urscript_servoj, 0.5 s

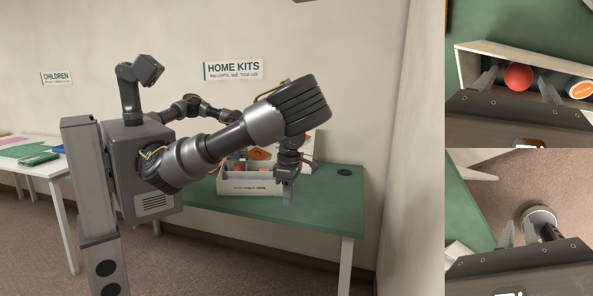R joints 135 49 -125 128 -74 23 39, 418 -341 182, 0 0 -100, -83 -55 0, 20. L joints 104 26 -121 80 -68 17 18, 605 274 45, 0 0 -100, 81 -58 0, 85. Torso joints 649. Base. Camera -112 -939 594, 44 85 -29, 88 -47 -5
servoj([2.3479, 0.8572, -2.1758, 2.2261, -1.2920, 0.3932, 0.6846]) # right
rq_move(208) # right
servoj([1.8132, 0.4501, -2.1128, 1.3906, -1.1810, 0.2881, 0.3145]) # left
rq_move(59) # left
set_torso([0.649])
set_base([0.000, 0.000, 0.0000])

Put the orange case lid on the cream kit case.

servoj([2.3468, 0.8525, -2.1744, 2.2258, -1.2910, 0.3939, 0.6888]) # right
servoj([1.9816, 0.5340, -2.1445, 1.4300, -1.2621, 0.4007, 0.1979]) # left
set_base([0.000, 0.000, -0.0005])
